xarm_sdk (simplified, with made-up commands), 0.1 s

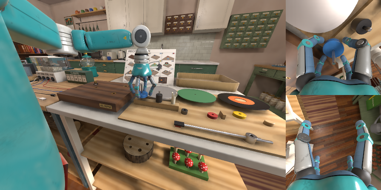R 437 -390 215, 47 -12 -87, -47 -87 -14, 126, tips 0 -73 123, 72 0 123, 0 72 123, -72 0 123. L 413 363 68, -1 -1 -100, 46 -89 0, 63, tips 0 39 123, 39 0 123, 0 -38 123, -38 0 123. Base. Head 47 23. Camera 140 67 227, 63 67 -39, 73 -69 0
right.set_servo_cartesian([436.9, -389.9, 215.0, -171.0, -27.9, -32.8])
right.set_gripper_position(850)
right.move_thumb(0.0, -72.6, 123.2)
right.move_index(72.4, 0.0, 123.3)
right.move_middle(0.0, 72.4, 123.3)
right.move_ring(-72.4, 0.0, 123.3)
left.set_servo_cartesian([412.7, 363.3, 68.3, 179.8, 0.6, 27.4])
left.set_gripper_position(426)
left.move_thumb(0.0, 38.6, 122.6)
left.move_index(38.8, 0.0, 123.1)
left.move_middle(0.0, -38.0, 122.9)
left.move_ring(-37.9, 0.0, 122.8)
base.move(0.0, 0.0, 0.0)
head.move(46.6, 23.2)

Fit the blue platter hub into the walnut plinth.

right.move_index(72.3, 0.0, 123.3)
right.move_middle(0.0, 72.3, 123.3)
right.move_ring(-72.3, 0.0, 123.3)
left.set_servo_cartesian([412.5, 362.8, 64.5, 179.8, 0.5, 27.3])
left.set_gripper_position(458)
left.move_thumb(0.0, 40.6, 123.0)
left.move_index(41.1, 0.0, 123.5)
left.move_middle(0.0, -40.5, 123.3)
left.move_ring(-40.5, 0.0, 123.1)
base.move(0.2, 0.0, 0.0)
head.move(46.4, 23.2)
